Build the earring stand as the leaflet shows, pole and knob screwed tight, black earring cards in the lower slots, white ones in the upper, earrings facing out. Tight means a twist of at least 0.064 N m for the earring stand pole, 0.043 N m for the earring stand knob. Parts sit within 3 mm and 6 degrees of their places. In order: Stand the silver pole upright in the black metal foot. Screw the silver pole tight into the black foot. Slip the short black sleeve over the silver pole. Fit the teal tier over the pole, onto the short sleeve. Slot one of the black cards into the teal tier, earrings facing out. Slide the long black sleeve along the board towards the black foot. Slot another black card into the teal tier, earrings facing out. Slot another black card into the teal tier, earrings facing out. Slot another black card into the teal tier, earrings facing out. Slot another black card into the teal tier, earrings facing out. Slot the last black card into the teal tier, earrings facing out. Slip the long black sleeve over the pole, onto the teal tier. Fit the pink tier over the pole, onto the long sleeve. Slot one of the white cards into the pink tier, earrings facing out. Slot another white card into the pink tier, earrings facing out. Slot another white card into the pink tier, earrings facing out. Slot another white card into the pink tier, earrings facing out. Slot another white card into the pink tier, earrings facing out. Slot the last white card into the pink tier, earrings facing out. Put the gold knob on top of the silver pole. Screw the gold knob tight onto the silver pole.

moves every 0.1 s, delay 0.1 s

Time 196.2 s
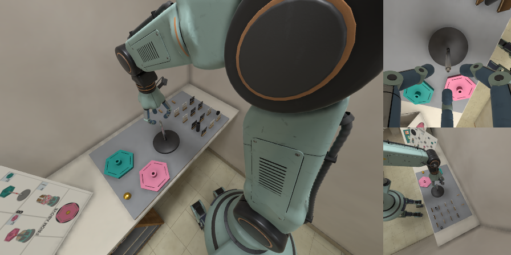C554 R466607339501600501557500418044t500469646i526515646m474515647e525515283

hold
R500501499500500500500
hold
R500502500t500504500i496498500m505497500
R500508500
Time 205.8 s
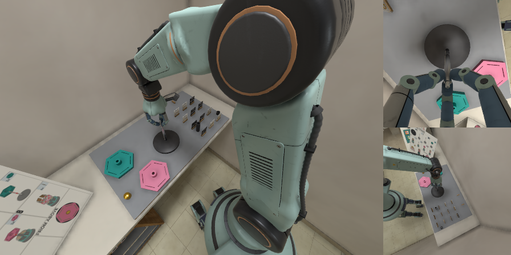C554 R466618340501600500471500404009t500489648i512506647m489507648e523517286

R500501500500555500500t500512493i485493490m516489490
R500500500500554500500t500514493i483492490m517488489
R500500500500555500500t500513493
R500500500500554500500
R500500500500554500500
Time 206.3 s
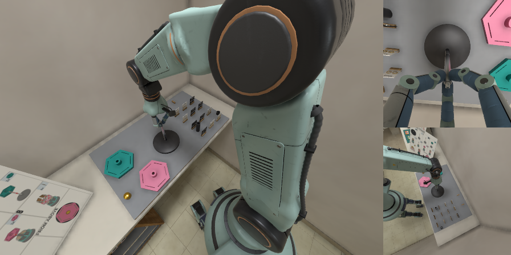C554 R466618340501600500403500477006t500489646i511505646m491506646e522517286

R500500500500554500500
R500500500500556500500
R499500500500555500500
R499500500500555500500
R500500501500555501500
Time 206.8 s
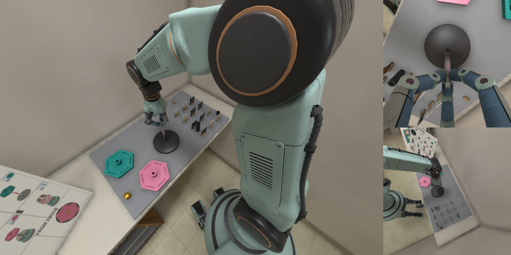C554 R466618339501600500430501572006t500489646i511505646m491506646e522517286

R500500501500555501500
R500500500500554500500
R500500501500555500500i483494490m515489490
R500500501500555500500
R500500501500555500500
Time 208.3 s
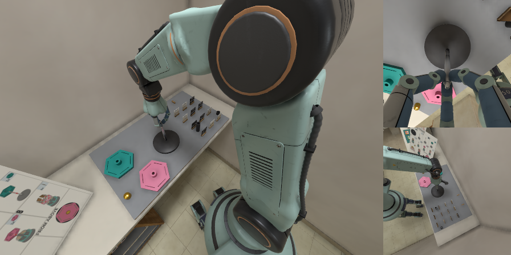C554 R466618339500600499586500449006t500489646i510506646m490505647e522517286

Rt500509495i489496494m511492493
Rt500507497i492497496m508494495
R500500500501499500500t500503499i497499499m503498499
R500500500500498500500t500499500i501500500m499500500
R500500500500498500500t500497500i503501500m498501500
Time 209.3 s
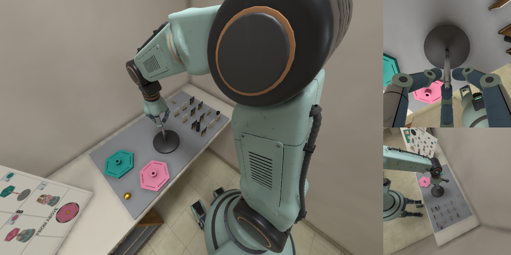C554 R466618340501600500600499492022t500481646i516509646m483509646e522517286

R500500500500446500500
R500500500500445500500
R500500500500444500500m501500500
R500500500499445500500
R500500500499445500500
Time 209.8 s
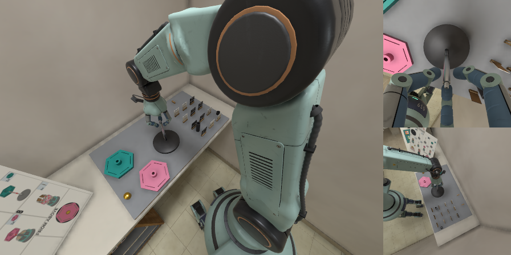C554 R466618340501600500557499582022t500481647i517509646m483509646e522517286

R500500500500446500500
R500500500500445500500
R500500500500446500500
R500500500500445500500
R500500500500445500500
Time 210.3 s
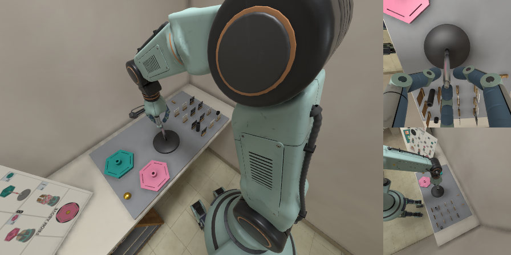C554 R466618340501600500458500591022t500481647i517509646m484509646e522517286

R500500500500445500500
R500500500500446500500
R500500500500446500500
R500500500500445500500
R500500500500446500500
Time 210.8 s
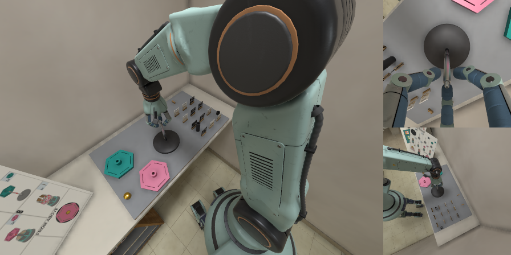C554 R466618340500600500400500509022t500481647i517509646m484509646e523517286

R500500500500446500500
R500500500500446499500
R500500500500445499500
R500500500500445500500
R500500500500446501500
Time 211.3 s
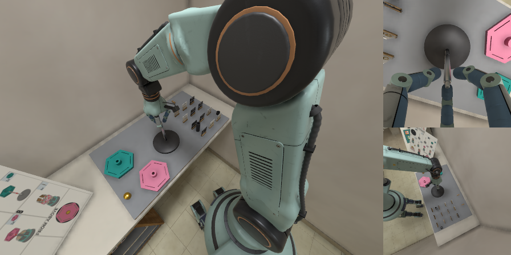C554 R466618339501600499441500419022t500481647i517509646m484509646e522517286

R500500500500446500500
R500500500500450500500
R500500500500469500500
R501500500501489500500
R500500500
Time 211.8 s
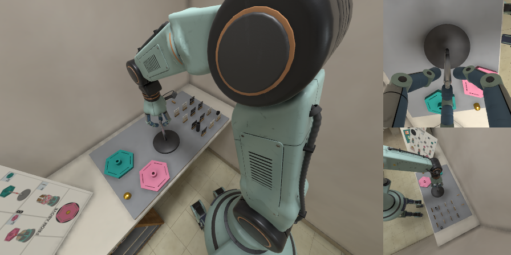C554 R466618339501600499517499401022t500481647i517509646m484509646e523517286

hold
hold
hold
R500500500499501500500t500505500i496498500m504498500
R500500500499502500500
Rt500505500i496498500m504498500
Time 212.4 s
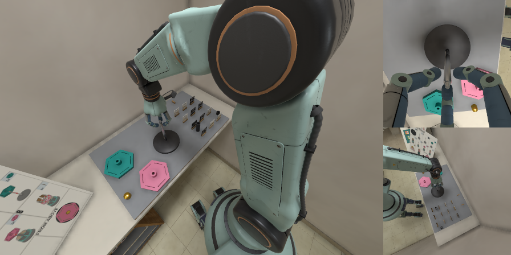C554 R466618340501600499516499401019t500483647i516509646m485509646e522517286

R500500500500504500500t500505500i496498500m504497500
R500500500500523500500t500505500i496498500m504498500
R500500500500544500500t500505500i496498500m504497500
R501500500500553500500t500501499i499500499m501499499
R501500500500555500500t500505497i492497496m506495496
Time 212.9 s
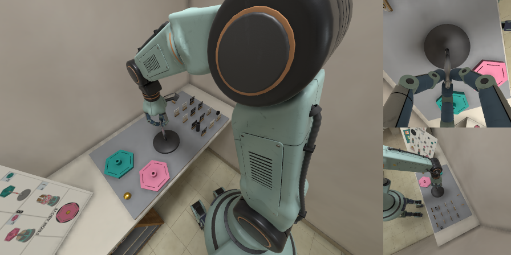C554 R466618340500600499472499404009t500489647i512506647m489507647e523517286

R500501500500555500500t500510494i486493492m512492492
R500500500500554500500t500513493i483491490m516490490
R500500500500554500500i484492490
R500500500500555500500
R500499500500556500500
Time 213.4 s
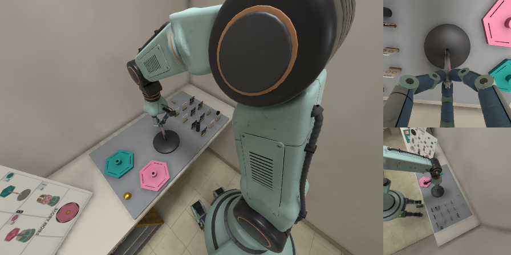C554 R466618340500600500403500476006t500489646i511505646m491506646e523517286

R500500500499554500500
R499500500499554500500
R499499500500555500500
R500500500500555500500
R500500501500555500500
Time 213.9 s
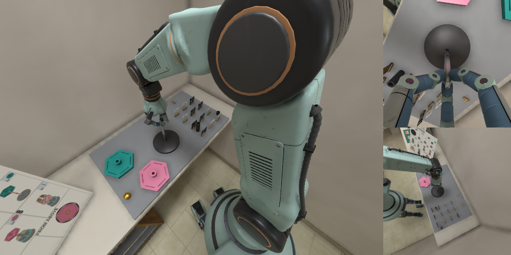C554 R466618339500600500430501572006t500489646i511505646m490506646e522517286

R500500501500555500500
R499500500500554500500
R500500501500554500500
R500500501500555500500
R500500501500555500500
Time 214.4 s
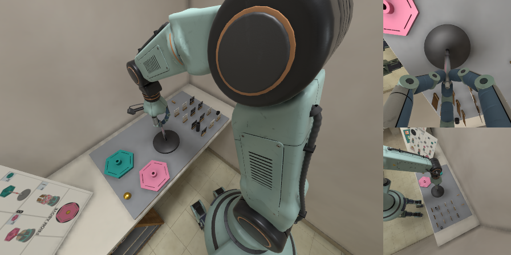C554 R466618339501600499527500596006t500489646i511505646m491505646e522517286

R500500501500554500500
R500500501500555500500
R500500501500555500500
R500500501500555500500
R500500501500555500500
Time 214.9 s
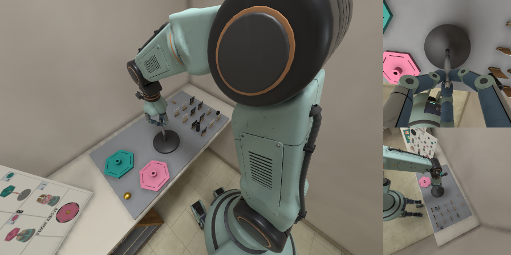C554 R466618339500600499596500526006t500489646i510505646m490506646e522517286

R500500501500555499500
R500500501500551499500
R500500501500532500500i484494491m514490490
R501500500501511500500
hold
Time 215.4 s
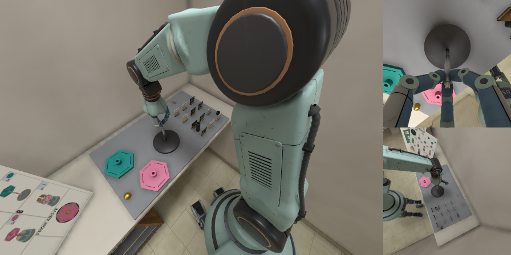C554 R466618340500600499586499449006t500489646i510506646m490506646e522517286

R500500500500500500500
hold
Rt500508496i490495495m509494495
R500500500500499500500t500503499i497498499m503498499
R500500500500498500500t500499500i501500500m499500500
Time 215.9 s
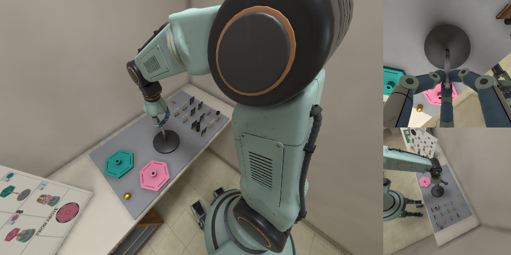C554 R466618339500600500586500448007t500489646i510506646m490505646e522517286

Rt500497500i503502500m497501500
R501500500500496500500t500495499i504503499m496502499
R500500500500477500500t500493500i506503500m495504500
R500500500500456500500i504502500m496503500
R500500500500447500500
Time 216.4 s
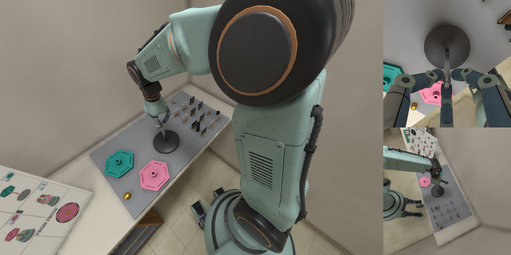C554 R466618339500600500596500472019t500483646i515509646m485508646e522517286

R500500500500446500500t500499500
R500500500500445500500
R500500500500445500500
R500500500500446500500
R500500500500445500500
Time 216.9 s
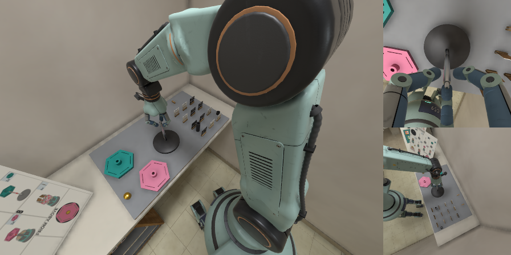C554 R466618339501600500573500568022t500481646i516509646m483509646e522517286

R500500500500445500500
R500500500500446500500
R500500500500445500500
R500500500500445500500
R500500500500445500500
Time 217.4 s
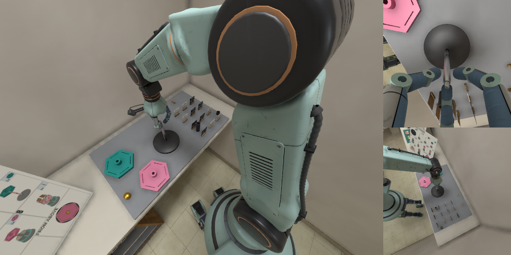C554 R466618339500600500478500597022t500481646i516509646m483509646e523517286

R500500500500446500500
R500500500500445500500
R500500500500445500500
R500500501500445500500
R500500501500446500500
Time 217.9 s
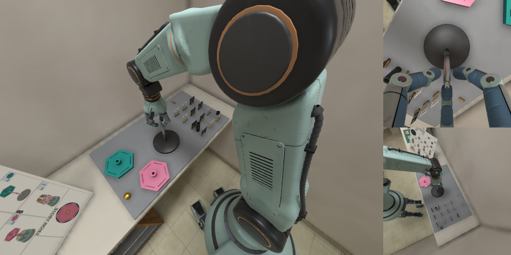C554 R466618339500600500405500530022t500481646i516509646m483509646e523517286

R500500500500446499500
R500500500500445499500
R500500500500445500500
R500500500500445501500
R500500500500445500500
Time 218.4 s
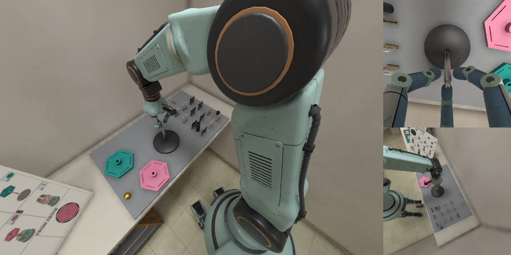C554 R466618340501600499425500434022t500481646i516509646m483509646e522517286

R500500500500445500500
R500500500500445500500
R500500500501449500500
R500500500500468500500
R500500500500489500500
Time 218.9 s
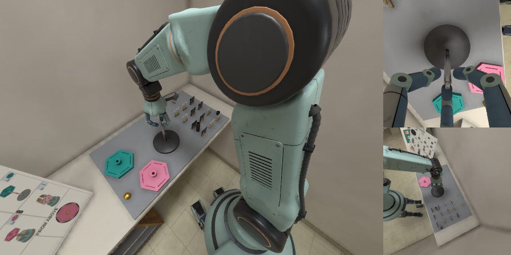C554 R466618340501600500513500401022t500481646i516509646m483509646e522517286

R500500500
hold
Rt500504500i497498500m504498500
R500500500500501500500
R500500500500502500500t500504500
Rt500504500i496498500m504498500
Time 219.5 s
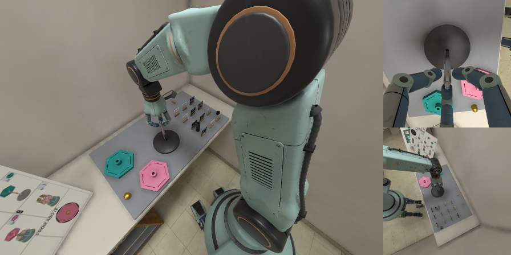C554 R466618340501600500516500401016t500484646i514508646m486508646e522517286

R500500500500504500500t500504500m504498500
R500500500500523500500t500504500i496498500
R500500500500544500500t500505500i496498500m500501500
R500500500500552500500t500501500i499500500m501499500
R500500500500554500500t500505497i493497496m507495496
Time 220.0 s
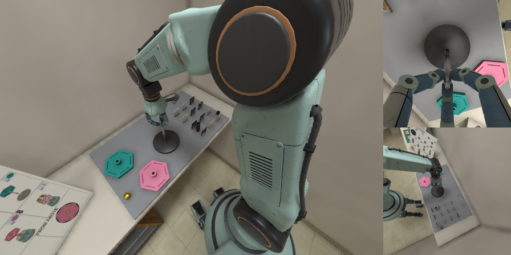C554 R466618340501600500471500404010t500488647i511506647m489508647e522517286

R500500500500554500500t500509494i487494492m514491492
R500500500500555500500t500512493i483492490m517489489
R500500500500555500500
R500500500500554500500m515490490
R499500500500554500500
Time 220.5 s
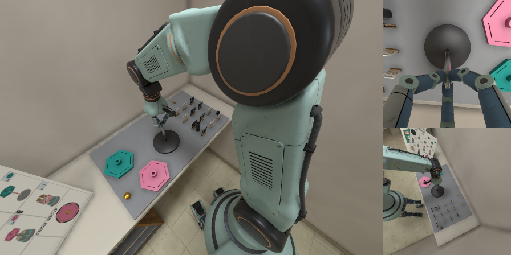C554 R466618339501600500403501476007t500489646i511505646m490506646e522517286

R499500500500555500500
R500500501500555500500i484494491
R500500501500554501500
R500500501500555501500
R500500501500554500500
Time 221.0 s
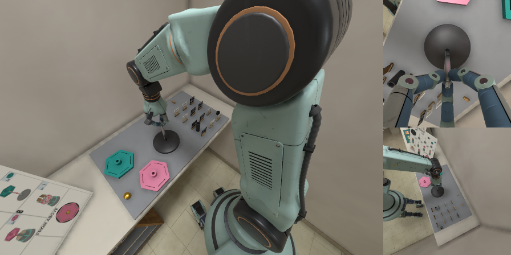C554 R466618340500600500431500572006t500489646i511505646m490506646e523517286

R500500501500554500500
R500500501500555500500
R500500501500555500500
R500500501500556500500i484495491m514490491
R500500501500555500500
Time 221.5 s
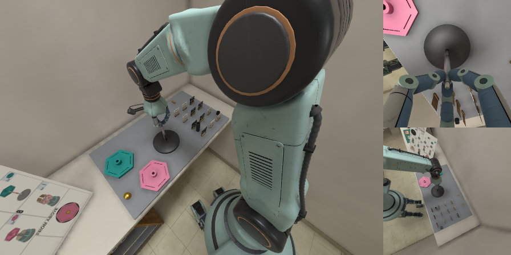C554 R466619339500600500526500596006t500489646i510505646m490506646e522517286

R500500501500555500500
R500500501500555500500
R500500501500555500500
R501500500500554500500
R501500500500555500500
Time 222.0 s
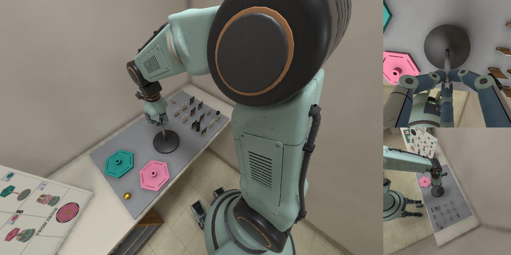C554 R466619340500600499597500526006t500489646i510505646m490506646e522517286

R500500500500555500500
R500500500500551500500
R500500500500532500500
hold
hold
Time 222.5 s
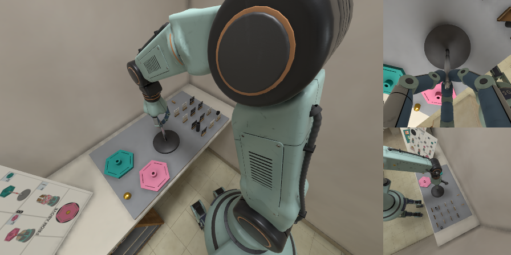C554 R466619340500600500586500448006t500489646i510505646m490506646e522517286

hold
Rt500506497i492498496m508494496
R500500500500498500500t500501500i499500500m501500500
Rt500498500i502501500m498501500
R500500500500496500500t500496500i503502500m496502500
R500500500500477500500t500494500i505503500m495503500
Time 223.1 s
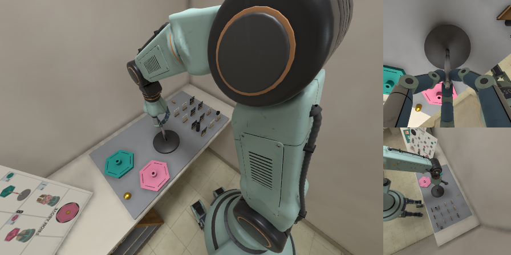C554 R466618340500600500587500451010t500488646i512506646m488507647e522517286

R500500500500456500500t500494500i505504500m495503500
R500500500500447500500i503502500m497502500
R500500500500446500500
R500499500500446500500
R500499500500445500500
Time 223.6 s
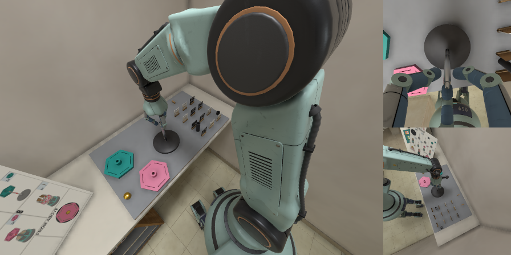C554 R466618339501600499595500532022t500481646i516509646m484510647e522517286

R500500500500444500500
R500500500500446500500
R500500500500446501500
R500500500500445501500
R500500501500445500500
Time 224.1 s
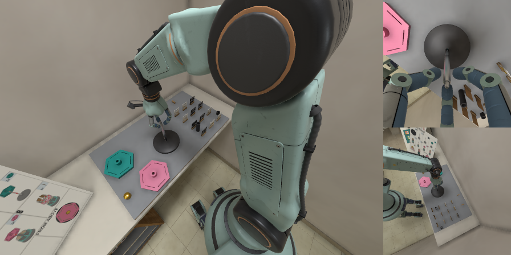C554 R466618339500600500519500598022t500481646i516509646m484510647e523517286

R500500501500446500500
R500500500500446500500
R500500500500446500500
R500500500500445500500
R500500500500445500500
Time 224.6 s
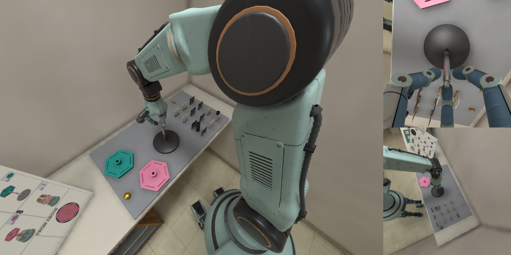C554 R466618340500600499425501567022t500481646i516509646m484510647e522517286

R500500500500445500500
R500500500500445500500
R500500500501446500500
R500500500501446500500
R500500500500445500500
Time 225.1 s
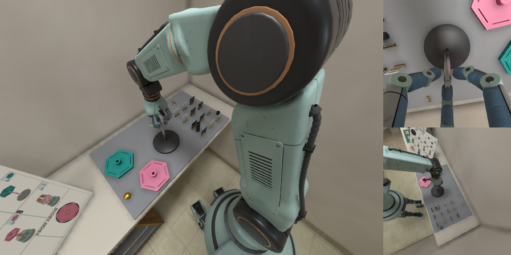C554 R466618340500600500405500470022t500481646i516509646m484510647e523517286

R500500500500445500500
R500500500500446500500
R500500500500446500500
R500500500500446500500
R500500500500449500500
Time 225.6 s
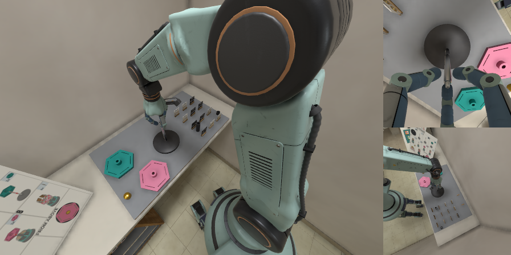C554 R466618340500600499479499402022t500481646i516509646m484510647e522517286

R500500500500468500500
hold
hold
hold
Rt500504500i497498500m504497500
R500500500500502500500
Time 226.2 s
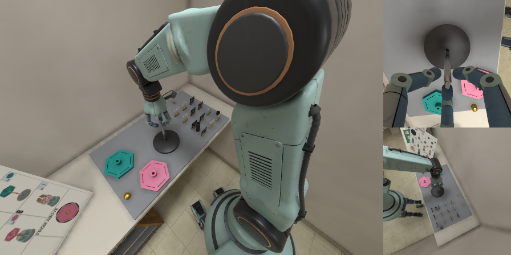C554 R466618340501600499517499401022t500481646i516509646m484510647e522517286

Rt500504500i497498500m504497500
R500500500500504500500t500504501i496498501m505497500
R500500500500523500500t500504501m505498500
R500500500500544500500t500505500i496498500m505498500
R500500500500553500500t500506499m500500499
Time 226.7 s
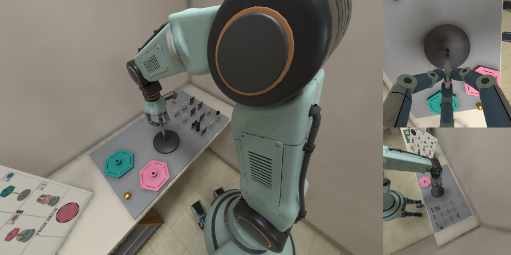C554 R466618340500600499491499400010t500487647i512506647m489507647e522517286

R500500500500554500500t500504498i494497497m505496497
R500500500500556500500t500508495i488494493m511492493
R500500500500555500500t500512493i482491489m517489489
R500500500500555500500t500513493i481491489m517489489
R500500500500554500500i482492489
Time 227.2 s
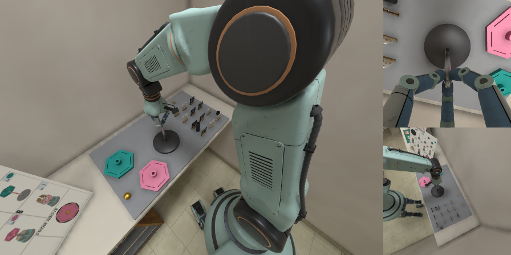C554 R466618340500600500410500457007t500489646i511505647m491506646e523517286

R500500500499555500500m515490490
R500500500499555500500
R500500500500554500500
R500500500500555500500
R500500500500555500500
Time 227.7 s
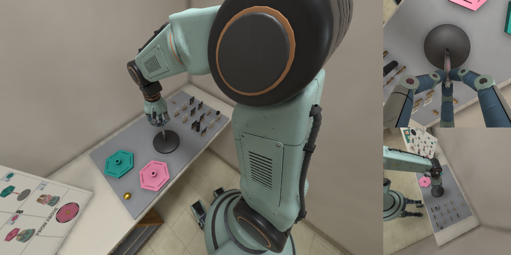C554 R466619340500600500417500555006t500489646i511505646m491505646e522517286

R499500500500555500500
R499500500500554500500
R500500500500555500500
R500500501500554500500
R499500501500554500500
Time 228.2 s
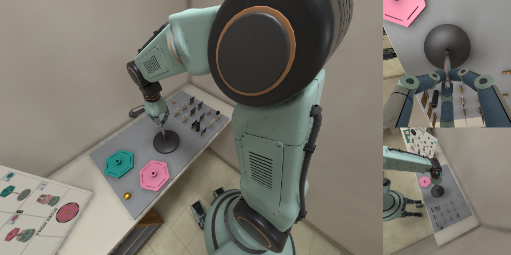C554 R466619339501600500507500600006t500489646i511505646m491505646e522517286

R499500501500554500500
R500500501500555500500
R500500501500555500500
R500500501500555500500
R500500501501555500500t500513493i482494490
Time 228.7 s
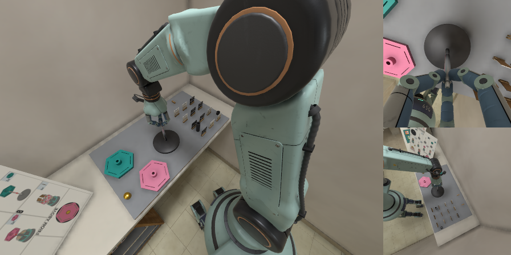C554 R466619339501600499589500545006t500489646i511504646m491506646e522517286

R500500501501555500500
R500500501500555500500i480497490m513487490
R501500501500552500500
R501500501500533500500t500510494i482502492m509484492
Rt500509496i485505495m505484494
